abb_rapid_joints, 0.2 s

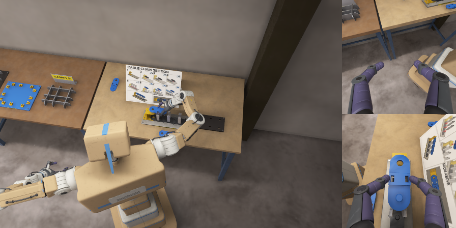R joints 39 52 -32 67 -71 4 116, 464 -359 146, 33 56 -76, 86 -51 0, 43, tips 0 -28 145, 0 31 146. L joints 4 104 -60 128 5 4 149, 279 362 190, 48 -49 -72, -72 -70 0, 68, tips 0 43 146, 0 -42 147. Torso joints 667. Base. Camera -540 -95 1895, 47 -17 -87, -36 -93 -1
T_ROB_R: MoveAbsJ [39.4,51.6,-32.0,66.8,-70.9,4.1,115.5], vmax, fine, tool0;
T_ROB_R: g_MoveTo 42.7;
T_ROB_R: Set_thumb [0.0,-28.4,145.1];
T_ROB_R: Set_index [0.0,31.0,146.2];
T_ROB_L: MoveAbsJ [3.5,104.3,-60.3,128.1,4.7,3.7,149.3], vmax, fine, tool0;
T_ROB_L: g_MoveTo 68.4;
T_ROB_L: Set_thumb [0.0,42.6,146.3];
T_ROB_L: Set_index [0.0,-42.5,146.5];
Set_torso [666.6];
Set_base [0.0,0.0,0.0];

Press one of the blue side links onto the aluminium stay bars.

T_ROB_R: MoveAbsJ [39.3,50.7,-32.8,64.4,-70.0,4.4,113.6], vmax, fine, tool0;
T_ROB_R: g_MoveTo 27.9;
T_ROB_R: Set_thumb [0.0,5.3,130.2];
T_ROB_R: Set_index [0.0,-18.3,120.7];
T_ROB_L: g_MoveTo 68.9;
T_ROB_L: Set_thumb [0.0,43.2,146.0];
T_ROB_L: Set_index [0.0,-42.8,146.5];
